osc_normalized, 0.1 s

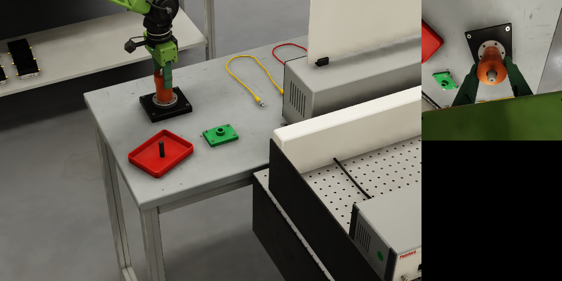R 931 127 87, 0 0 -100, 8 100 0, 49. Camera 222 -1301 1191, 39 66 -64, 84 -53 -3

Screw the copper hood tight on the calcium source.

[0.000, 0.000, 0.000, -0.002, 0.000, -0.234, 0.26]
